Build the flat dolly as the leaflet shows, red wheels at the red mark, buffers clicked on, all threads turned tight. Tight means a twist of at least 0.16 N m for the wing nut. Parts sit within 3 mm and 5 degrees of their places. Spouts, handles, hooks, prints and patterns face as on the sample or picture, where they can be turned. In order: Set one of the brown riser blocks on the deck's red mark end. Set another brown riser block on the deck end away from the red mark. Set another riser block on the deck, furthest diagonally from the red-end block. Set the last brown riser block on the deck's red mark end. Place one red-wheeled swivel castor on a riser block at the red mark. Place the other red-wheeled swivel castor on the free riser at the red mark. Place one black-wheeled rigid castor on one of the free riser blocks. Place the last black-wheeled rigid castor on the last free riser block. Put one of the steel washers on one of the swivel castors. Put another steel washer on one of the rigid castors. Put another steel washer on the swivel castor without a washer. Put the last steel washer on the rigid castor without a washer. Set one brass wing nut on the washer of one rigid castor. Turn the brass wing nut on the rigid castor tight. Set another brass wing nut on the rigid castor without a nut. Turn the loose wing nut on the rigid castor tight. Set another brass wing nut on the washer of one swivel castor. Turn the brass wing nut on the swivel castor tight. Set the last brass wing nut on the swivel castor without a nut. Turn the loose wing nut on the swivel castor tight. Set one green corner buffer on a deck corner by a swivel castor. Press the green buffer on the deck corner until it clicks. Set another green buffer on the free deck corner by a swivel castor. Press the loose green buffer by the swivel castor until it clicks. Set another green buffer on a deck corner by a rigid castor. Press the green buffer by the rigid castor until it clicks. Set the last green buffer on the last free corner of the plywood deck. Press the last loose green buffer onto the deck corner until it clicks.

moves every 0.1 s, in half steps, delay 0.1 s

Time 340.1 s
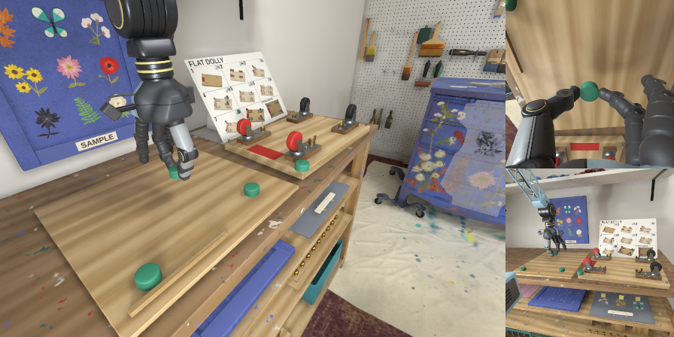C529 R458559363500600501424499565030t500472675i530597675m500525677r470595676e525409316

R521502588500416500500
R521502588501416498500
R523502589501418498500
R522504587500418500500
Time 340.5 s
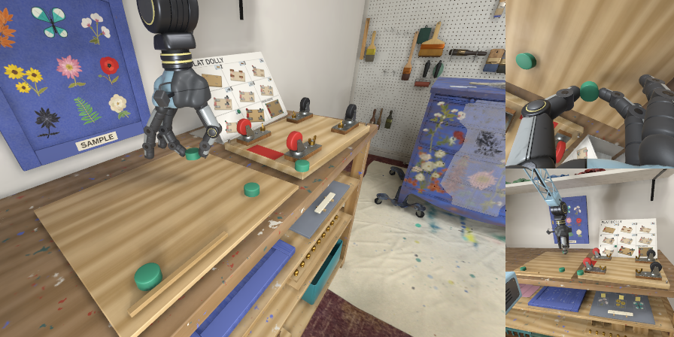C529 R462558381499600501401499510030t500472675i530594676m500525677r470595676e531411332

R522504587500416500500
R521504588502416501500
R521502588502418501500
R522504586500418500500
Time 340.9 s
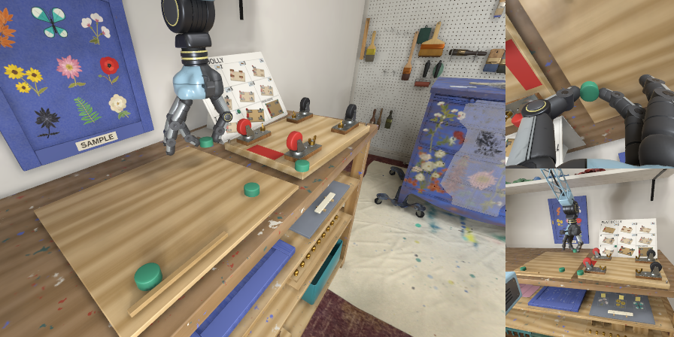C529 R467558398499600500412499452030t500472675i530594676m500525677r470595676e538415348

R521504588500416500500
R521504585500418500500
R520504580502426501500
R517506570502434501500
